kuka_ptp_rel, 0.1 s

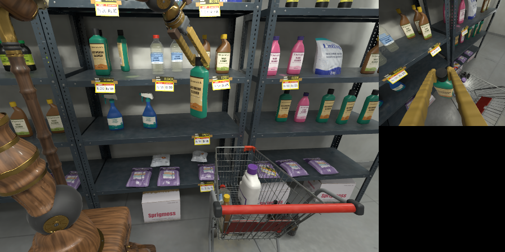R joints -26 -16 117 -147 -36 -45, 542 364 1353, 49 59 -64, 77 -63 0, 36. Camera 399 -492 1439, 10 90 -42, 99 -11 0

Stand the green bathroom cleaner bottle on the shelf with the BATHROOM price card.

PTP_REL {A1 -1.63, A2 -0.47, A3 -0.59, A4 0.03, A5 -1.19, A6 -0.31}
GRIP(27.2)
